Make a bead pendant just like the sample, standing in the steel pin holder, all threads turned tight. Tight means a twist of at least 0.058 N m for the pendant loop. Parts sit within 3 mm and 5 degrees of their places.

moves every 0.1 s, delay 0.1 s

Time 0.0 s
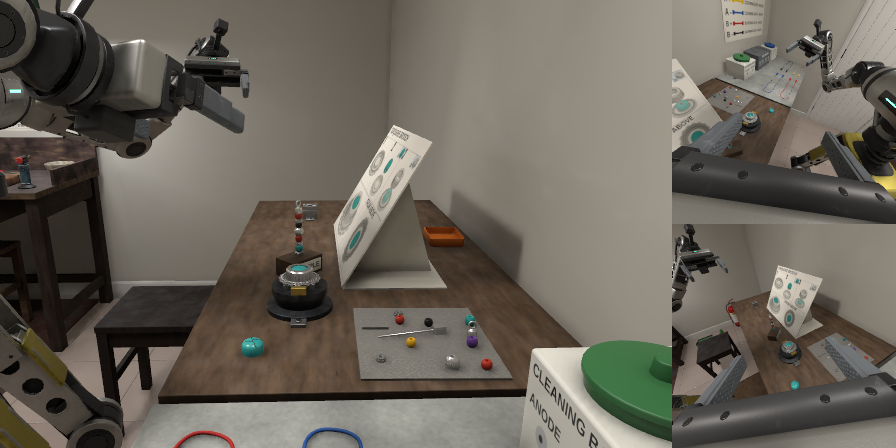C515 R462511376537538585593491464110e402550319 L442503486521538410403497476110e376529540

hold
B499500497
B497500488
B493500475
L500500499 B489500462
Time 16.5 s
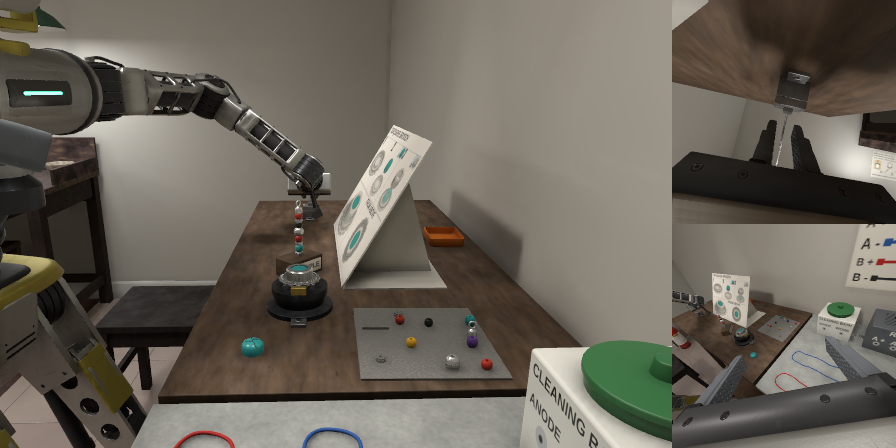C515 R452511321571538559566491426110e374550297 L483572575497545589400500497022e426505532

L499486485496490484500
L497493494493484477500
L497497499492481474500
L498497499493480473500
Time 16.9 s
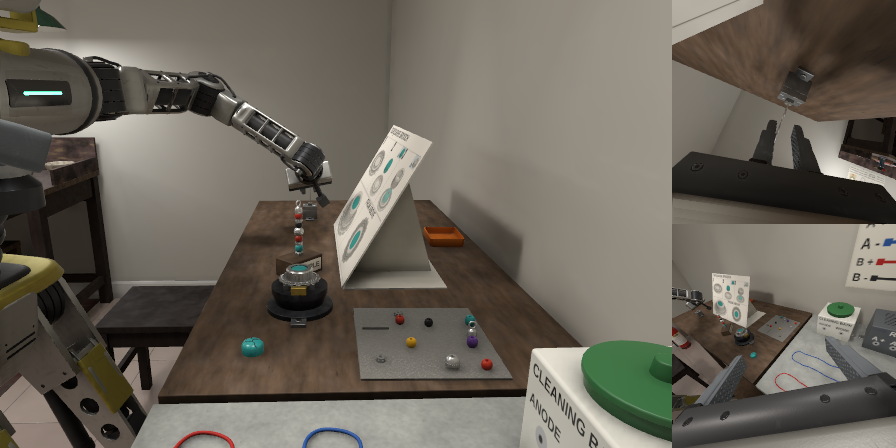C515 R452511321571538559566491426110e374550297 L483567569495552585404521482022e423504533

L497497499493479474500
L497497499493479475500
L497497499493478475500
L498497499493477476500
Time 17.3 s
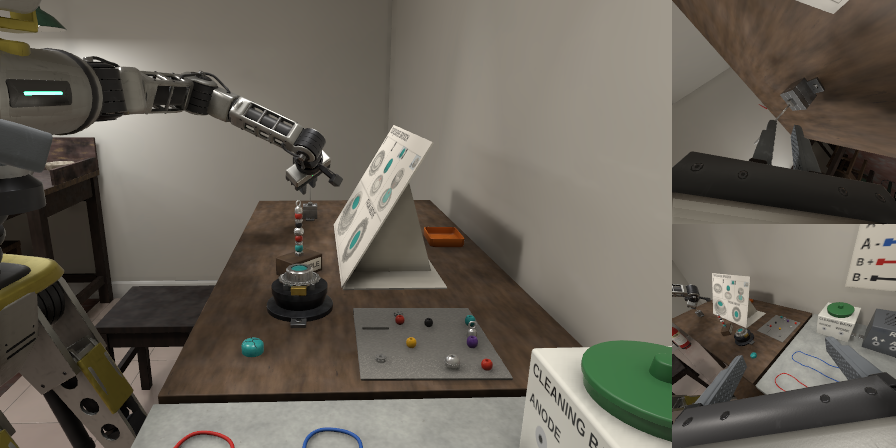C515 R452511321571538559566491426110e374550297 L481566569493563577429551452022e419504535

L498497499494476477500
L498497499494476477500
L497496499494476477500
L497495499495476477508
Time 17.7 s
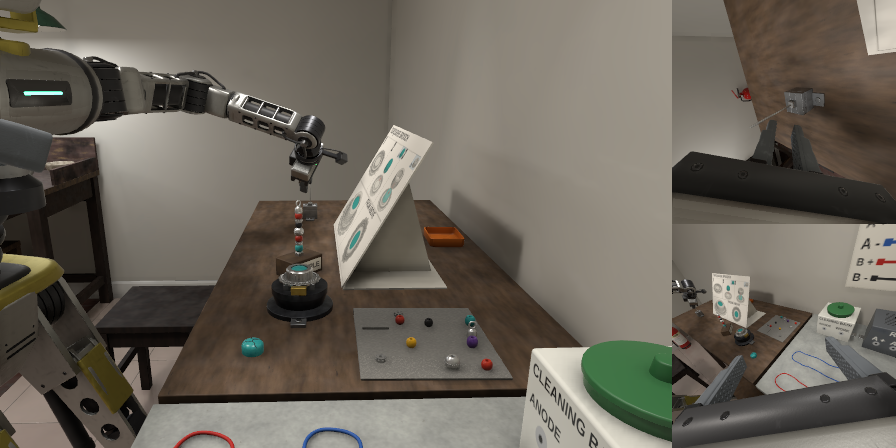C515 R452511321571538559566491426110e374550297 L481565568491573567471563428022e416504536

L498494500496478476500
L499492502497480473500
L499489504497484470500
L499487505497488469500
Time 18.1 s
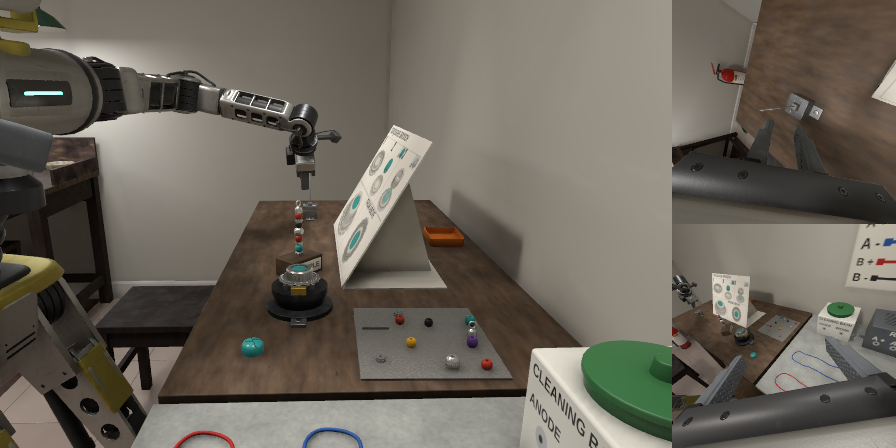C515 R452511321571538559566491426110e374550297 L480562568499580560520559422030e409504538

L499486505495490469500
L500486505492491469500
L500486504488492470500e463509498
L500487503486492473500e466514496
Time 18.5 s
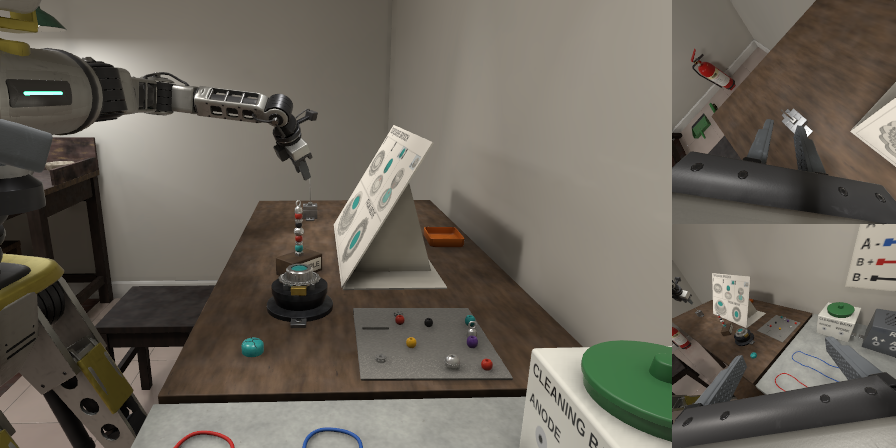C515 R452511321571538559566491426110e374550297 L479556570526579556556535425030e393505539

L500491501488494481500e476512496
L500495501491497489500e488505498
L500498501495499495500
L499499501498499498500
